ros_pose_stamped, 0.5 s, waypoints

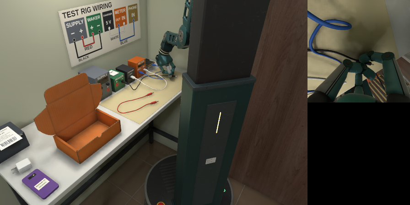R 397 9 0, -16 -26 -95, -48 -82 31, 16, tips 0 30 106, 9 5 134, -8 5 134. Base. Camera -744 390 641, 80 -20 -57, -24 -97 -1
pose: {position: {x: 0.3971, y: 0.0094, z: 0.0003}, orientation: {x: 0.954, y: -0.258, z: -0.042, w: 0.149}}
gripper: {position: 0.0160}
thumb: {thumb_x: 0.0000, thumb_y: 0.0296, thumb_z: 0.1060}
index: {index_x: 0.0086, index_y: 0.0049, index_z: 0.1338}
middle: {middle_x: -0.0081, middle_y: 0.0047, middle_z: 0.1337}
base: {forward: 0.0000, left: 0.0000, turn_left: 0.000}

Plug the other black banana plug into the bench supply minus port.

pose: {position: {x: 0.3151, y: 0.0030, z: 0.0150}, orientation: {x: 0.926, y: -0.336, z: -0.059, w: 0.164}}
gripper: {position: 0.0010}
thumb: {thumb_x: 0.0000, thumb_y: 0.0295, thumb_z: 0.1052}
index: {index_x: -0.0022, index_y: -0.0009, index_z: 0.1243}
middle: {middle_x: 0.0026, middle_y: -0.0011, middle_z: 0.1242}
